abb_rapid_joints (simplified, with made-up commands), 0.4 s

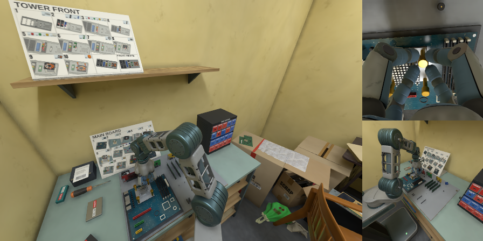R joints 40 -67 19 107 0 54 166, 518 62 86, 0 0 -100, -75 -66 0, 20, tips 0 -20 157, 19 0 157, 0 19 157, -20 0 156. Torso joints 590. Base. Camera 19 118 739, 76 -44 -48, -50 -87 0
MoveAbsJ [39.7,-66.9,18.8,107.4,0.2,53.9,165.9], v10, fine, tool0;
g_MoveTo 20.3;
Set_thumb [0.0,-20.0,157.2];
Set_index [19.1,0.0,156.9];
Set_middle [0.0,19.3,157.3];
Set_ring [-19.6,0.0,156.0];
Set_torso [589.6];
Set_base [0.0,0.0,0.0];

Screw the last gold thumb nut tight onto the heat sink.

MoveAbsJ [40.6,-68.0,18.9,106.7,0.2,54.4,131.3], v20, fine, tool0;
g_MoveTo 22.3;
Set_thumb [0.0,-20.6,157.3];
Set_index [21.2,0.0,157.9];
Set_middle [0.0,21.3,157.3];
Set_ring [-20.8,0.0,157.3];
